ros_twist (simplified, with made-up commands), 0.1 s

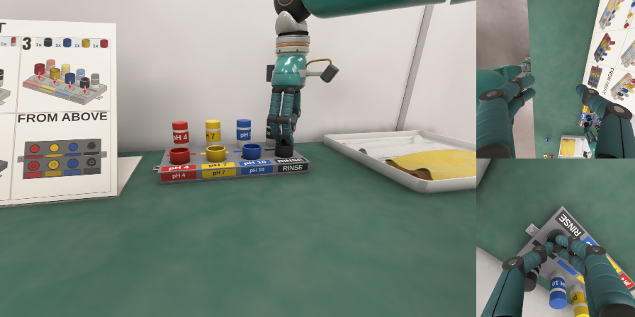R 612 -208 886, 0 0 -100, -71 70 0, 2, tips 0 -11 145, 12 8 146, -12 9 146. L 369 249 1152, 0 1 -100, 100 -1 0, 64, tips 0 41 145, 12 -40 147, -12 -40 147. Base. Head -12 20. Camera 193 -19 999, 92 -20 -34, -21 -98 0

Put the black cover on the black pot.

right_twist: {linear: {x: 0.001, y: 0.001, z: -0.023}, angular: {x: 0.00, y: 0.00, z: 0.00}}
right_gripper: {position: 0.000}
right_thumb: {thumb_x: 0.000, thumb_y: 0.022, thumb_z: -0.014}
right_index: {index_x: 0.000, index_y: -0.015, index_z: -0.005}
right_middle: {middle_x: 0.000, middle_y: -0.015, middle_z: 0.003}
left_twist: {linear: {x: 0.000, y: 0.000, z: 0.000}, angular: {x: 0.00, y: 0.00, z: 0.00}}
left_gripper: {position: 0.065}
left_thumb: {thumb_x: 0.000, thumb_y: 0.000, thumb_z: 0.000}
left_index: {index_x: 0.000, index_y: 0.000, index_z: 0.000}
left_middle: {middle_x: 0.000, middle_y: 0.000, middle_z: 0.000}
cmd_vel: {linear: {x: 0.000, y: 0.000}, angular: {z: 0.00}}
head: {pan: 0.00, tilt: 0.00}
